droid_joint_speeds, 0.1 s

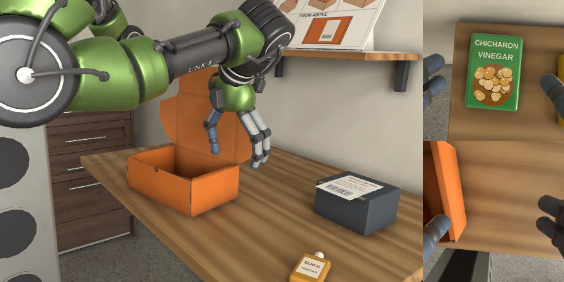R joints 10 -37 143 42 -101 86, 260 -175 941, 17 0 -99, 0 -100 0, 86, tips 0 -52 146, 12 51 147, -12 51 147. L joints 12 32 52 47 -81 47, 735 252 862, 50 -8 -86, -22 -98 -4, 94, tips 0 56 145, 12 -55 147, -12 -55 147. Torso joints 684. Base. Camera -241 -573 1135, 71 65 -26, 68 -73 3

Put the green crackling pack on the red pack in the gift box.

[0.00, 0.00, 0.00, 0.00, 0.00, 0.00, 0.32, 0.000, 0.000, 0.000, 0.000, 0.000, 0.000, 0.000, 0.000, 0.000, -0.04, 0.46, -1.19, 0.11, 0.48, -0.54, 0.32, 0.000, -0.026, 0.000, 0.000, 0.022, 0.000, 0.000, 0.022, 0.000, 0.000, 0.000, 0.000, 0.00]
